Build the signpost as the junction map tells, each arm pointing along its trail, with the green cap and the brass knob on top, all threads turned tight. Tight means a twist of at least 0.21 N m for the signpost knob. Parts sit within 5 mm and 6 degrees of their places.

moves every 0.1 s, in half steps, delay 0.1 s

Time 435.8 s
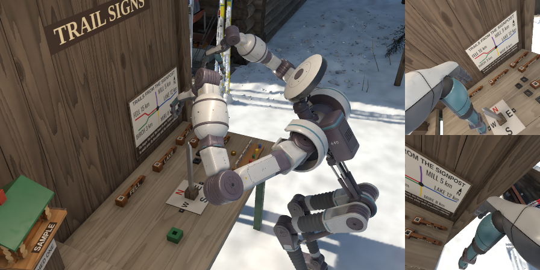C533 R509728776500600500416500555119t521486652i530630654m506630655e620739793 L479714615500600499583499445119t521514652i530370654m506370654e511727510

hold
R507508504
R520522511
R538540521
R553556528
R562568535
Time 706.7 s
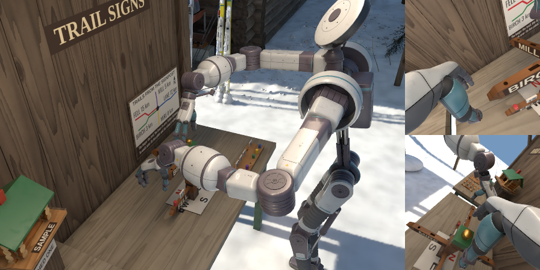C533 R475737611499600498457498410119t521487652i530625655m505627654e558689722 L441761556500600499590500456074t521489653i530395654m506395655e551698470

Rm500502500
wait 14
Rt500508501i500498500m500496500
R502500498t500511501i500495500m500493500
R504502499t500513501i500493500m500490500
R504504499t500512500i500496498m500489500
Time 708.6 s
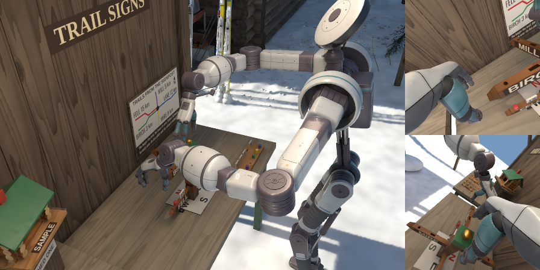C533 R475737611499600498457498410103t521497653i530619657m506623654e558689722 L441761556500600499590500456074t521489653i530395654m506395655e551698470

R504506499t500511500m500489500
R504506499t500511500i500496499m500489500
R502508498t500511500i500493500m500489500
R502508500t500512500i500490500m500489500
R502510500t500511500i500489500m500489500
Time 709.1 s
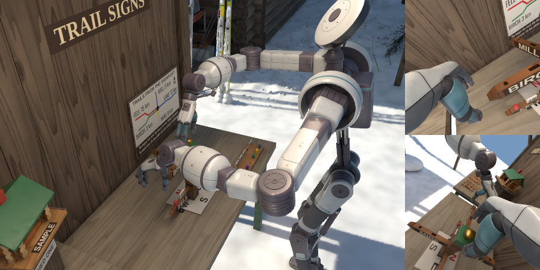C533 R476739611499600498457498410069t521516653i530608655m506604654e559690722 L441761556500600499590500456074t521489653i530395654m506395655e551698470

R502510500t500509500i500489500m500489500
R500510500t500508500i500489500m500489500
R500508500t500506500i500489500m500490500
R500508500t500501500i500494500m500495500
R500508500t500501500i500495500m500497500
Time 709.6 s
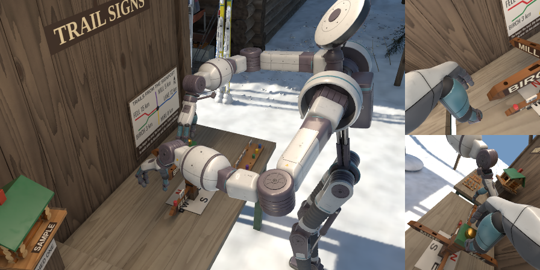C533 R476741611500600498457498410046t521526653i530593655m506590654e559691722 L441761556500600499590500456074t521489653i530395654m506395655e551698470

R500508500i500499500
R500508500t500505499i500496499m500498499
R500506500t500501500i500498500m500499500
R500504500t500503500i500497500m500499500
R500502500t500499501i500500501m500500501
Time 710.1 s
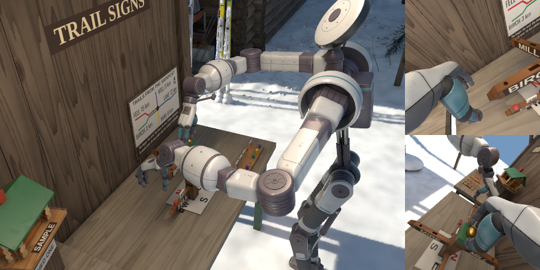C533 R476743611499600498457498410040t521528653i530589655m506589654e559692722 L441761556500600499590500456074t521489653i530395654m506395655e551698470

R500502500t500499500
R500502500
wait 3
Rt500503500i500494499m500496500
Rt500505500i500493499m500495500
Ri500493500m500494500
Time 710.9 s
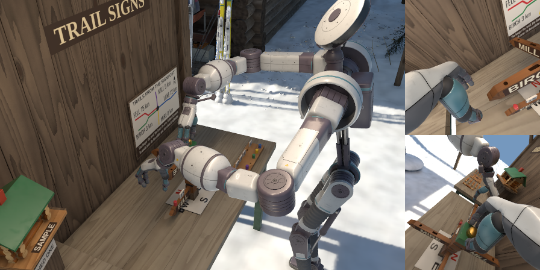C533 R476743611499600498457498410036t521529653i529585654m506586655e559693722 L441761556500600499590500456074t521489653i530395654m506395655e551698470

Rt500504500i500495500m500494500
Rt500503500i500495500m500494500
Rt500503500i500494500m500494500
Rt500504500i500499500m500494500
Rt500501500m500499500
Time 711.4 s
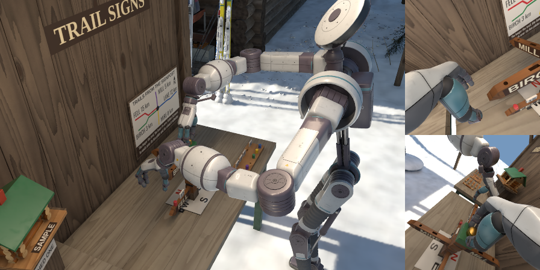C533 R476743611499600498457498410025t522534653i530580655m506578655e559693722 L441761556500600499590500456074t521489653i530395654m506395655e551698470

Rt501510498i500492498m500497498
Rt502520494i500485495m500494496
Rt502520494i500485495m501493497
Rt502520494i500484495m501492497
R500498500500504500500
R500498500500512500500t502521494e501488506
R500498500500520500500i499484495
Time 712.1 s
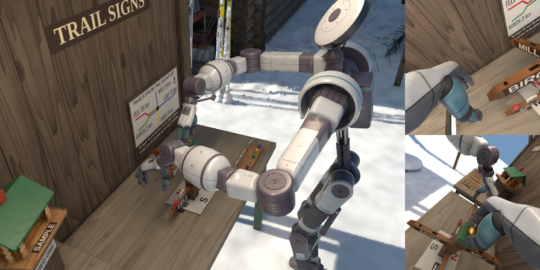C533 R476743611500600498452498412022t521535653i531578655m506577654e559692722 L441762556500600499590500456074t521489653i530395654m506395655e551698470

R500498500498530500500
R500498498498536500500
R500500498500536500500t505525492i499483494m500491496e503476507
R498498500500536500500t507528491i499482494m500490496
R498498500500538500500t509529490i498481493m500488495
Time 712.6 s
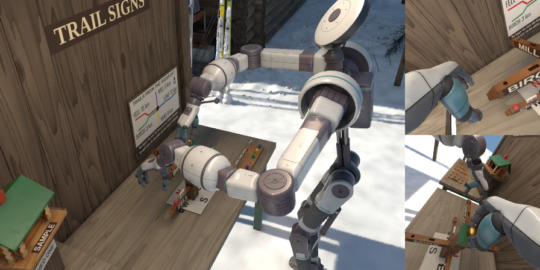C533 R476743610500600498430498428021t518535653i531577654m506577654e560687724 L441761556500600499590500456074t521489653i530395654m506395655e551698470

R498498500500538500500
R498498500500538500500m501489496
R498498500500536500500t509529490e494488492
R498498500500536500500
R498498500500532500500
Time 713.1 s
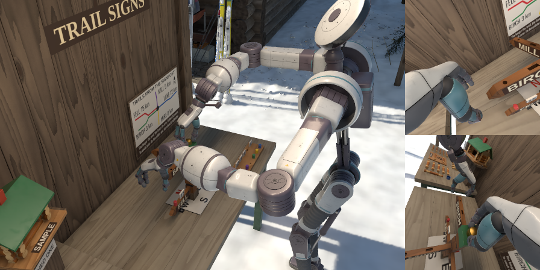C533 R476743610500600498410499457021t518535653i530576654m506577654e559685723 L441761556500600499590500456074t521489653i530395654m506395655e551698470

R498498500500524500500t510530490
R500498502500516500500
R500498502500514500500
R500498500500514500500
R500498500500514500500t512530490
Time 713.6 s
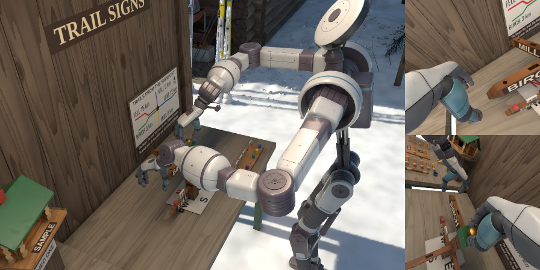C533 R476743610499600498405499468021t518535653i530576654m506577655e558685721 L441761556500600499590500456074t521489653i530395654m506395655e551698470

R500498500500514500500
R500498502500514498500e495492493
R500498502500512498500
R500498502500512500500
R500498502500514500500
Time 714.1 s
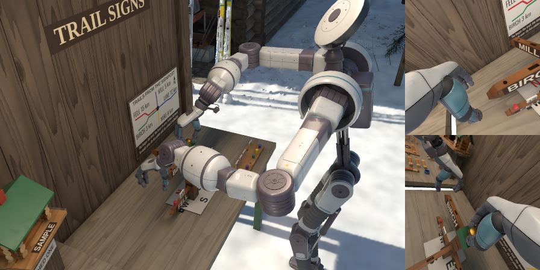C533 R476743610500600498402499478020t521536653i530576654m506577655e557684720 L441761556500600499590500456074t521489653i530395654m506395655e551698470

R500498502500514500500
R500498502500520500500
R500500502500528500500
R500498502500530500500
R500498502500524498500e492494482
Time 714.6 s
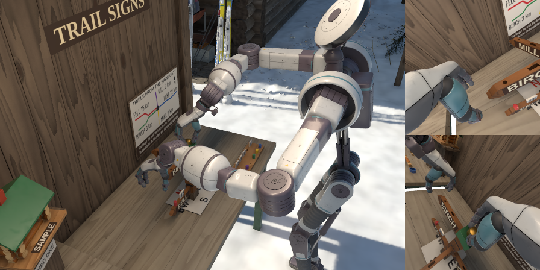C533 R476743610499600498400499498020t521536653i530576654m506577655e555685717 L441762556500600499590500456074t521489653i530395654m506395655e551698470

R500498502500518498500
R500498502500514500500
R502500502500514500500
R502498502500514500500
R500498502500514500500
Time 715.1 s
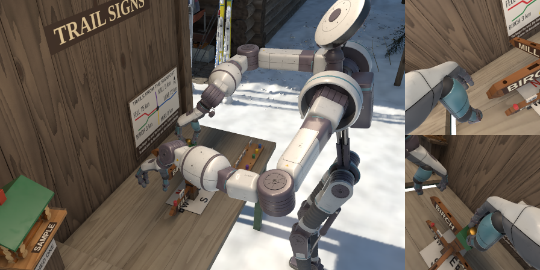C533 R476743610500600498400500508020t521536653i530575654m506577655e554685714 L441762556500600499590500456074t521489653i530395654m506395655e551698470

R502498500500514500500
R502500502500496500500
hold
hold
hold
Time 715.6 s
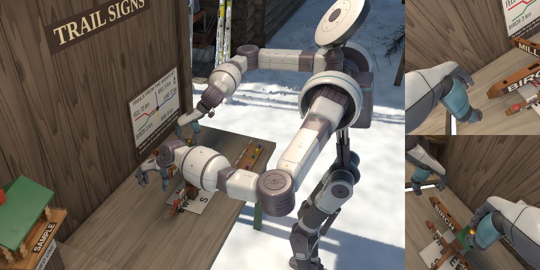C533 R476743610499600498400500508019t526537653i530575654m506577654e554685714 L441762556500600499590500456074t521489653i530395654m506395655e551698470

Rt503528490i500483494m500489495
R502498502500504500500
R502498502500508500500
R502498502500514500500t502528491
R502498502500518498500
R502500502500522498500
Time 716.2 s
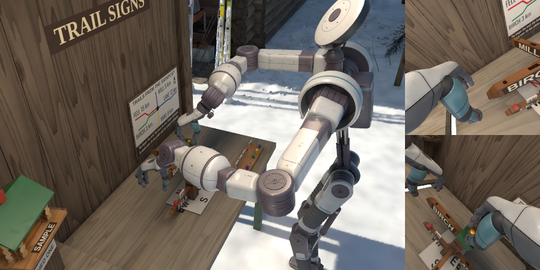C533 R476743610499600498402500518019t524537653i531574654m505578654e553685712 L441762556500600499590500456074t521489653i530395654m506395655e551698470

R500500502500524498500e490496479
R502500502500522500500
R501500504500518500500
R501500504500514500500t505528490i498486495m502486495
hold
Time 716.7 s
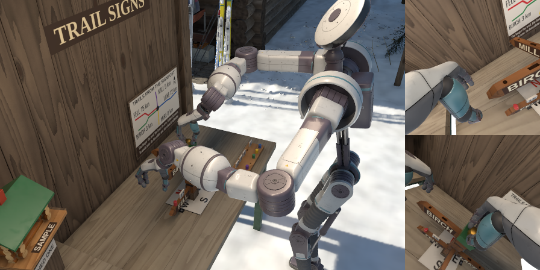C533 R475743609499600498405500532019t522536653i531573654m505579655e551685708 L441762556500600499590500456074t521489653i530395654m506395655e551698470

hold
R501500504500504498500
R501500504500510498500
R502500502500514498500
R502500502500516500500
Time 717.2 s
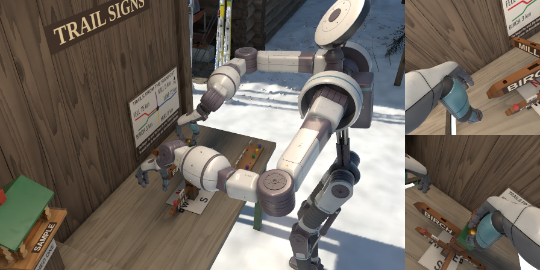C533 R475743609499600498407500537019t522537653i530574654m506579655e551686706 L441762556500600499590500456074t521489653i530395654m506395655e551698470

R501500504498516500500
R503500505498514500500
hold
hold
R503500505500502498500
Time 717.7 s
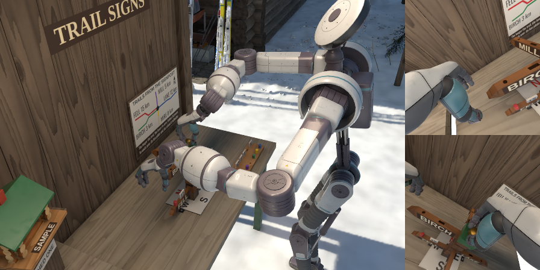C533 R475743609499600498411500545019t521536653i530573654m506579655e550686704 L441762556500600499590500456074t521489653i530395654m506395655e551698470

hold
Rt505522493i499490496m500489496 Lt500497500i500502500m500502500
R503498505t502507498i500497499m500496499 Lt500494500i500506500m500505500
Rt500499500i500501500m501500500 Lt500491500i500509500m500509500
R503496505m500501500 Lt500489500i500511500m500511500
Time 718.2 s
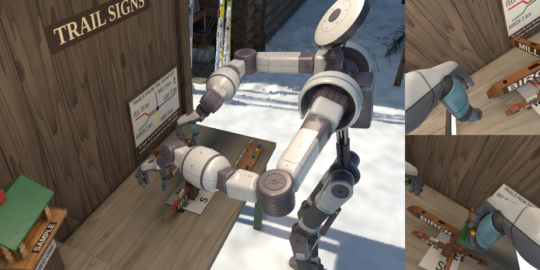C533 R475743610499600498411500545022t521535653i531574654m506580655e550686704 L441762556500600499590500456064t521484653i530400654m506400655e551698470

R503498503i500501500m500501500 Lt500489500i500511500m500511500
Rt500501500m500501500 Lt500490500i500511500m500511500
Rt500499500i500502500m500503500 Lt500491500i500511500m500511500
Rt500495499i499508499m500506499 Lt500492500i500505500m500506500
R502500500t500490499i499514499m500509499 L500496500t500498500i500505500m500505500
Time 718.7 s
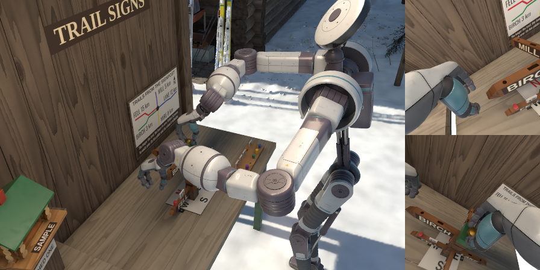C533 R475742610500600498411501546029t521532653i531579654m506583655e550686704 L441762556500600499590500456033t521469653i530416655m506416655e551698470

R502492500t500489500i499516500m500510500e500488500 L500480502t500498500
R500480498m500508500 L502456502t500501500i501500500m500501500
R500462498t500497501i500504501 L503428507t500495499i500503499m500502499
R505452505 L503412513t500499500i500501500m500500499
R515462526 L504398526i499500500
